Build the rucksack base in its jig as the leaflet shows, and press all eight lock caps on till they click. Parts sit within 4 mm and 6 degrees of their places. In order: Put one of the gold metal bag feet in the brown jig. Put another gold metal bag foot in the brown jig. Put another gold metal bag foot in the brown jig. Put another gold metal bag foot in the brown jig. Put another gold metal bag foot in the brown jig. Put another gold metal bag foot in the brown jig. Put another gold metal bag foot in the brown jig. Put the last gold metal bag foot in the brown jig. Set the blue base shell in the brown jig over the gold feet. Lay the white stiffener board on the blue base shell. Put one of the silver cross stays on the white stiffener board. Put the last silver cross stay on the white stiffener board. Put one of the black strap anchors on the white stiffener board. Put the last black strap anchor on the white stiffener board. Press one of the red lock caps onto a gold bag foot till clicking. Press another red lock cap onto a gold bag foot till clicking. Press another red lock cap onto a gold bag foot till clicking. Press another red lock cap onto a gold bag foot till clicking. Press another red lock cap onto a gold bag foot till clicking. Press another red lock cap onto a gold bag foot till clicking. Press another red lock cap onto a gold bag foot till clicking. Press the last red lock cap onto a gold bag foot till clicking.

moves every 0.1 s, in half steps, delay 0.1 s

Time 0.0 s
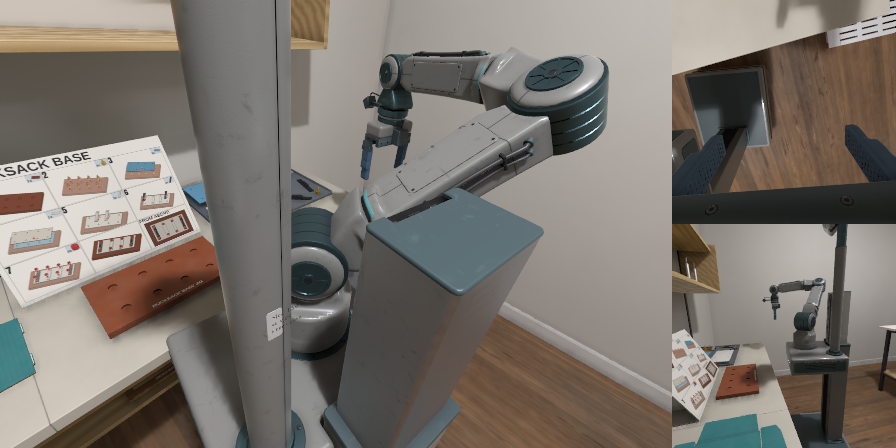C535 R537581435500600500579500561110e571517355

hold
B496500495
B487500484
B474501466
B462502449
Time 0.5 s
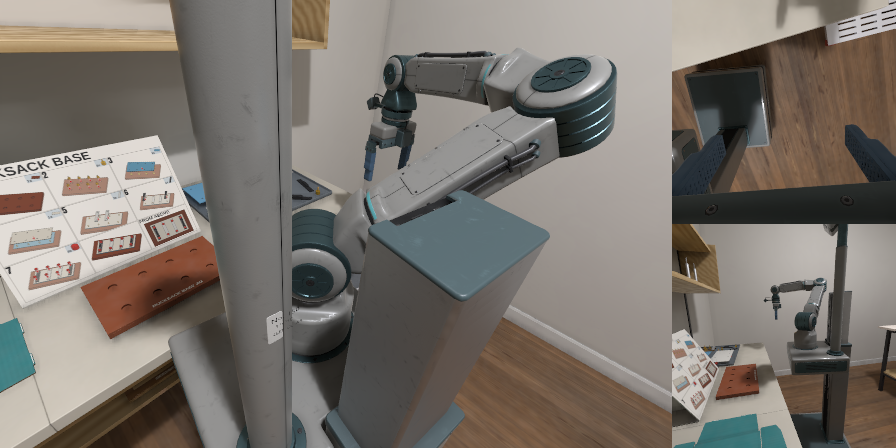C535 R541581432500600499580500559110e573517353

R504498496 B452503437
B446503431
R502500498 B443504428
B443504428
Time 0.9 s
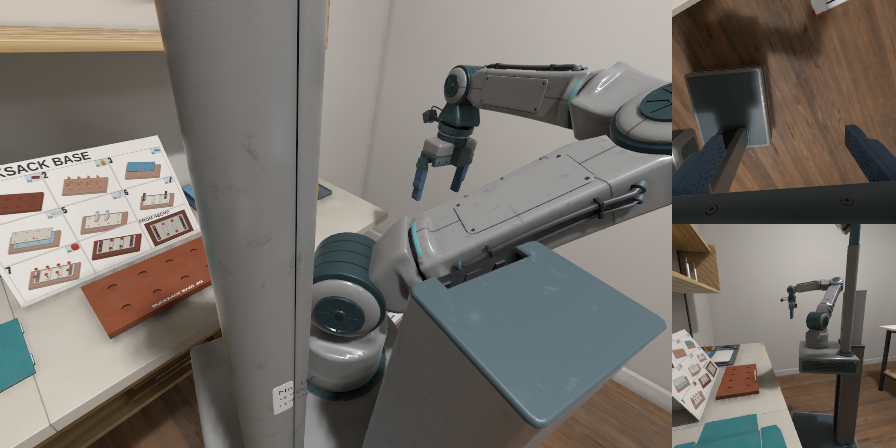C535 R569581407500600499590500544110e585517326

B447503433
B455502445
R496500502 B465502456
B478501471
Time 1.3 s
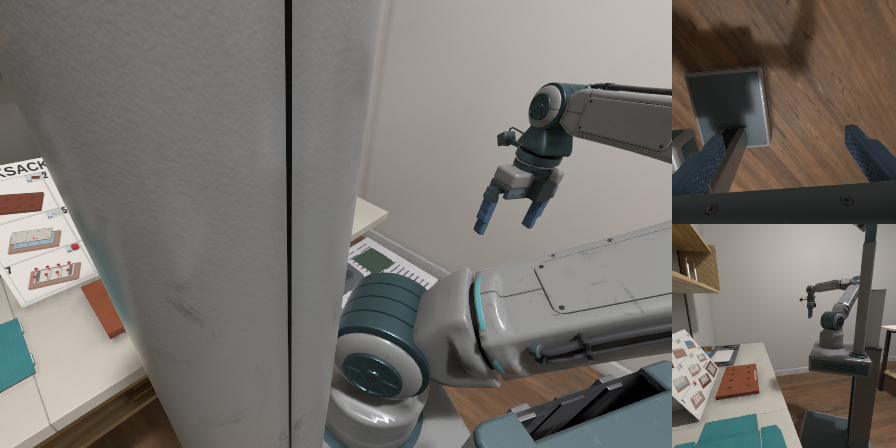C535 R593581377500600500596500527110e594517292

B490501487
R498500506 B499501496
B503501490
B505500478
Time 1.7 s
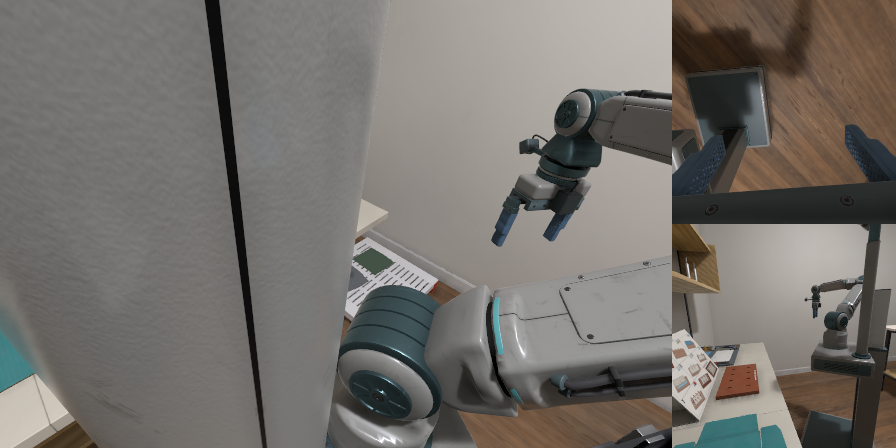C535 R597581371500600500597500523110e595517283

B505500466
B506500457
R500500498 B507500450
B509500443
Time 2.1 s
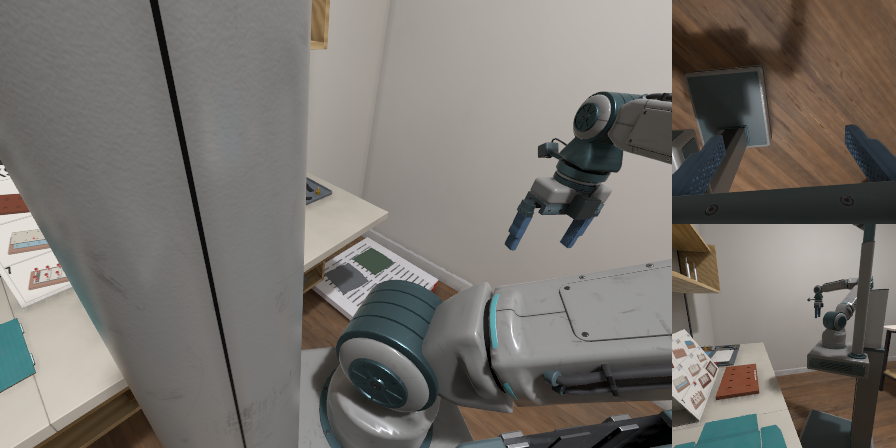C535 R604581366500600500599500513110e593517280

B510500437
B511500430
R502500500 B511500424
B512499419
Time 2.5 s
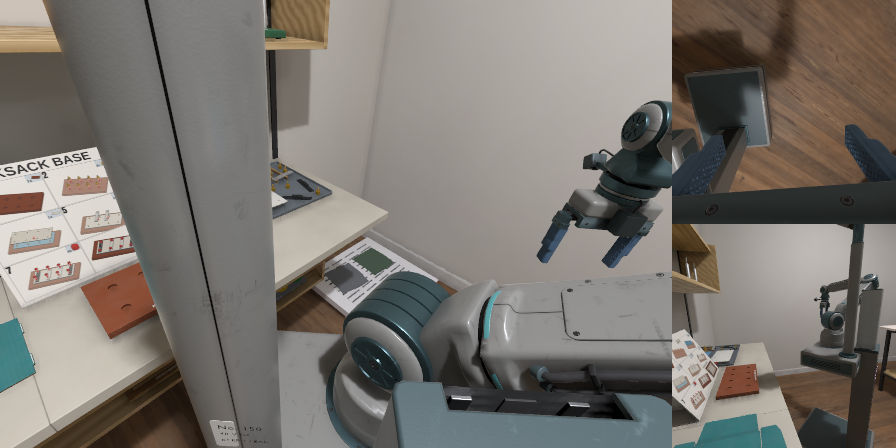C535 R615581355500600500600500495110e589517272

B513499415
B514499412
B514499411
B514499410
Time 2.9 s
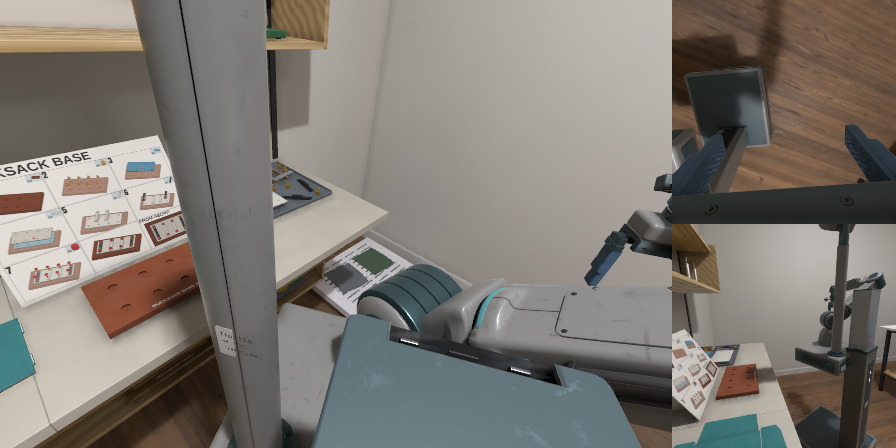C535 R627581337500600500596500472110e583517263

B513499411
B513499412
B513499415
B513499418
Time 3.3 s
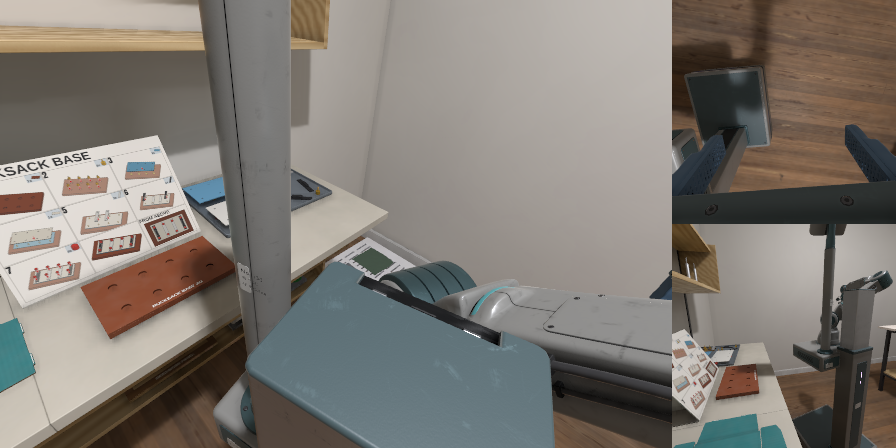C535 R634581317500600500586500449110e573517256

B512499423
B511499428
B510499435
B510499442
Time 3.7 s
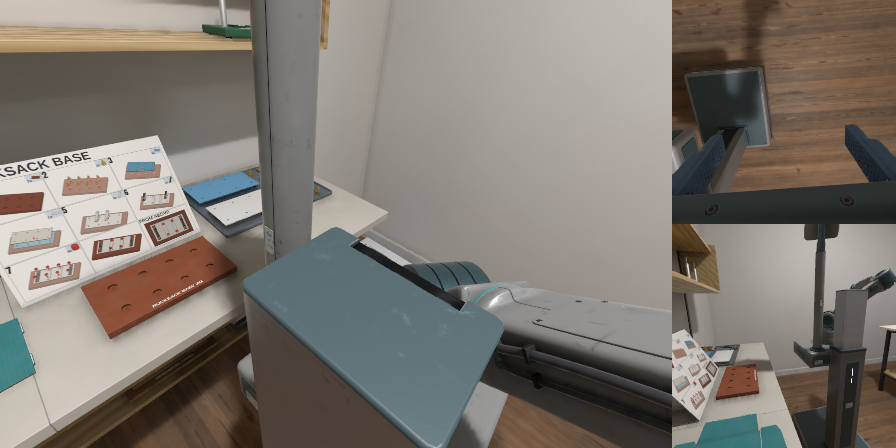C535 R636581298500600500573500432110e563517252

B508500450
R500500502 B507500459
B505500467
B504500476
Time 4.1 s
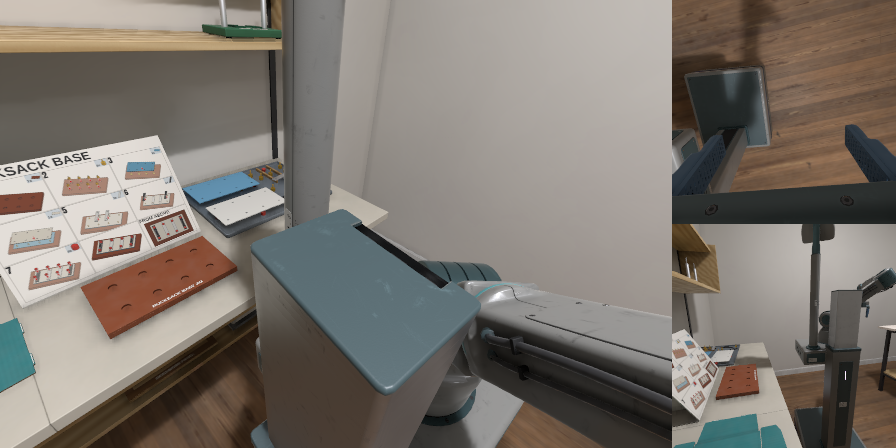C535 R635581286500600500563500423110e556517250

B502500485
R500500502
B502500504
B505500512
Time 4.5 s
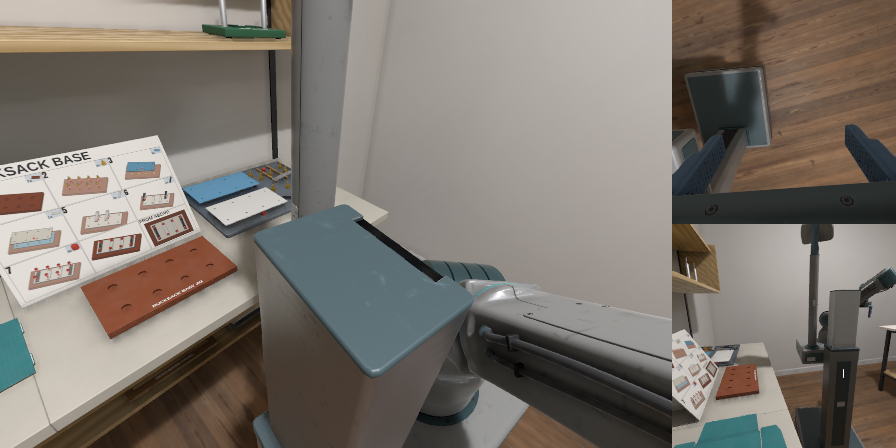C535 R635581283500600500560500420110e554517250

B509500520
B512500527
B514500533
B517501540
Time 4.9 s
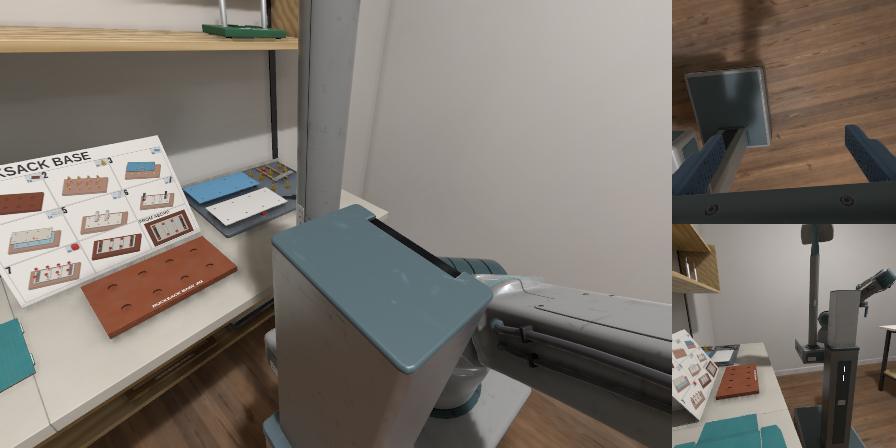C535 R640581291500600500565500424110e560517253

B521501546
B524501552
B526501556
R500500502 B528502563
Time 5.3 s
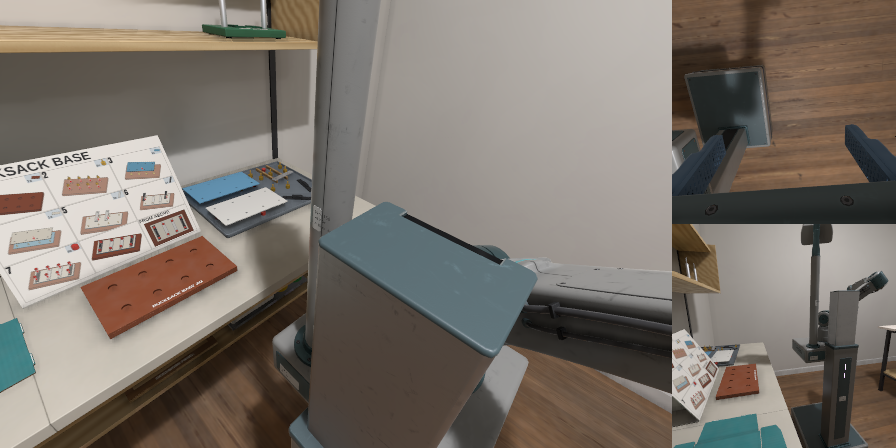C535 R649581312500600500575500433110e574517262

B530502568
B533502572
B535502575
B536503580
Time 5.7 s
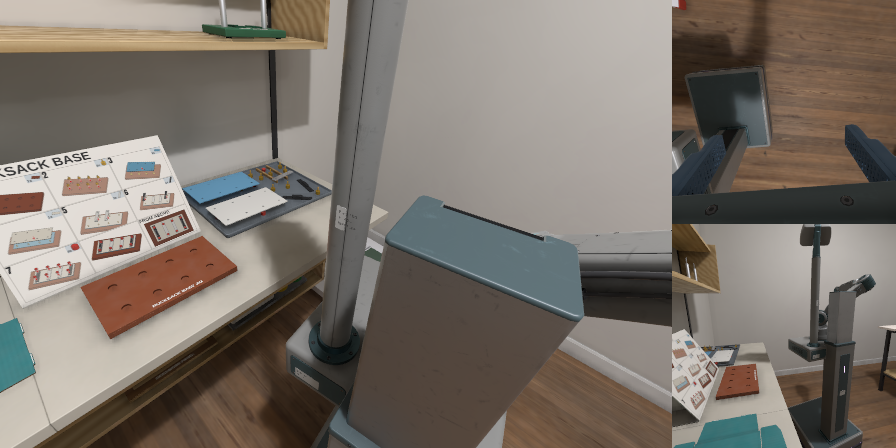C535 R656581343500600500586500449110e592517279

B537503584
B538503585
B539503585
B540504588
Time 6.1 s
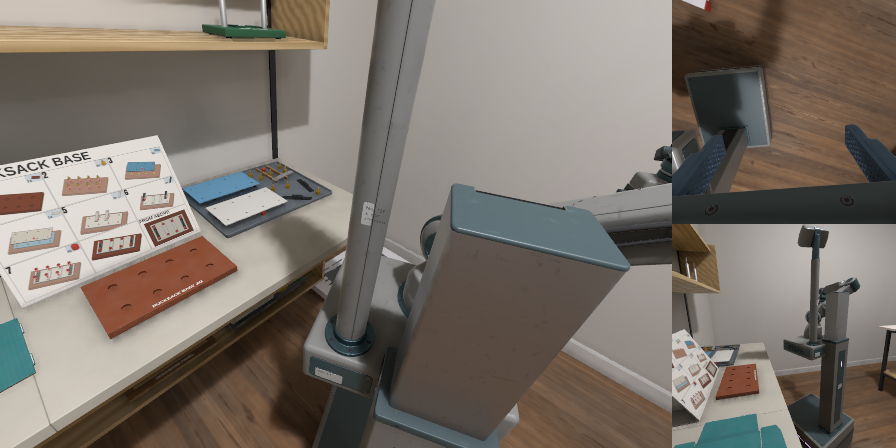C535 R657581382500600500596500472110e610517304

B540504589
B540504588
B540504586
R498498500 B539504585
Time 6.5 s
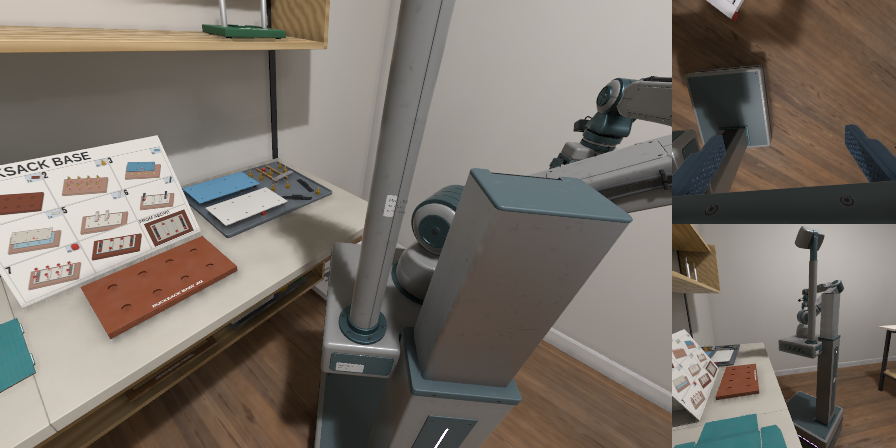C535 R648581423500600500600500497110e623517335

B538503583
B537503580
B536503578
B534503577
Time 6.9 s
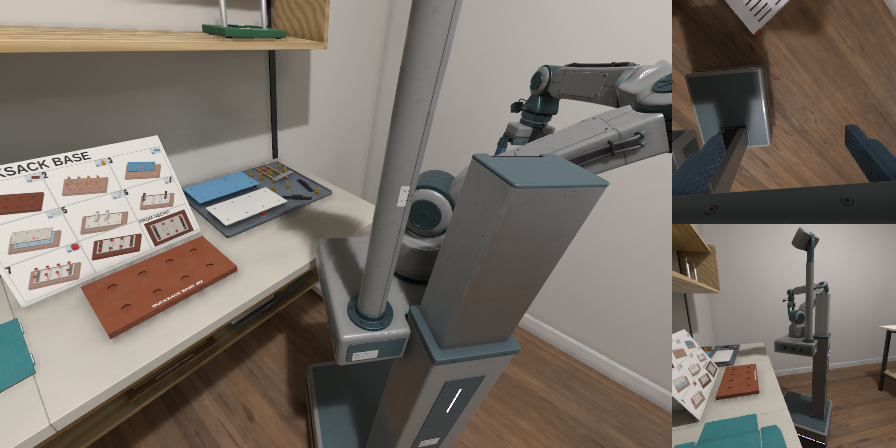C535 R630581458500600499598500521110e626517367

R500500500 B532503572
B530503566
B528503560
B525502554
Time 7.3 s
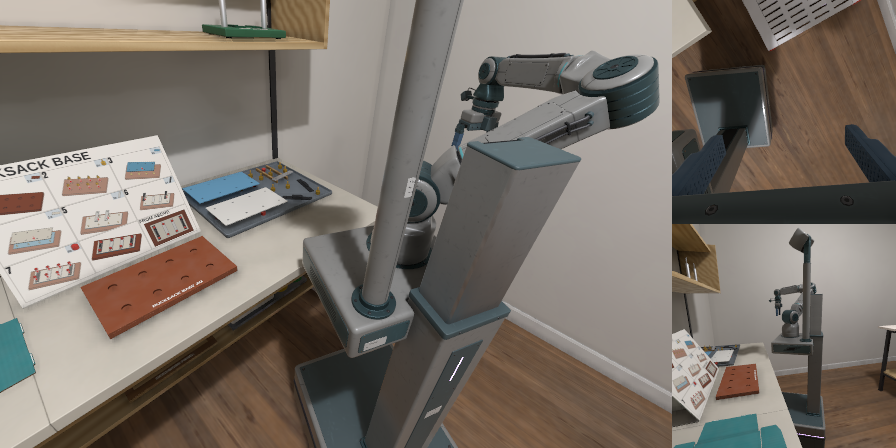C535 R608581484500600499591500541110e623517395

B523502548
B520502543
B517502537
R502500498 B514501530
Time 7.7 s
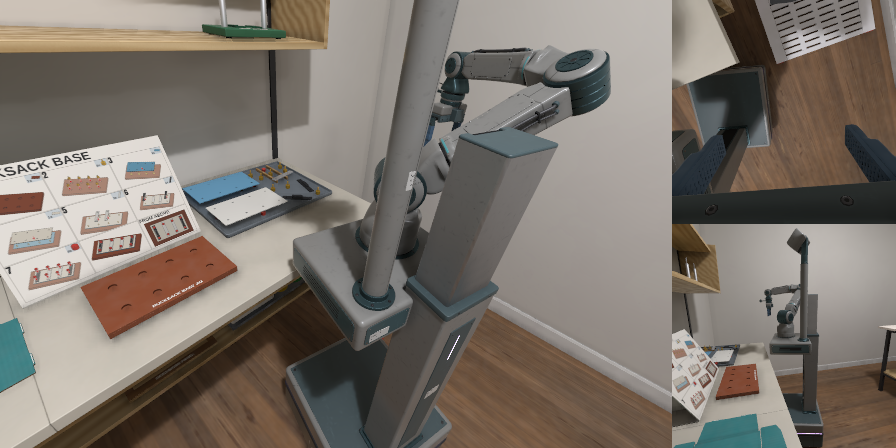C535 R590581499500600499584500554110e617517414

B511501523
B507501517
B504501511
hold
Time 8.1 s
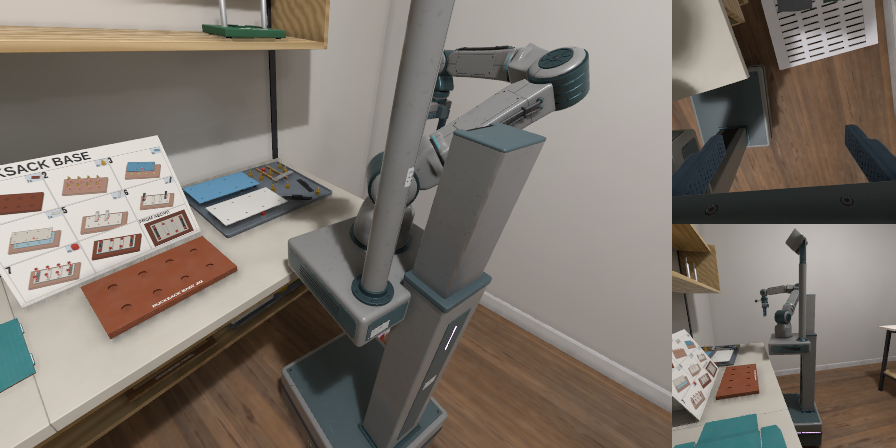C535 R582581505500600499581500558110e614517423

hold
hold
B500500500
R500498500
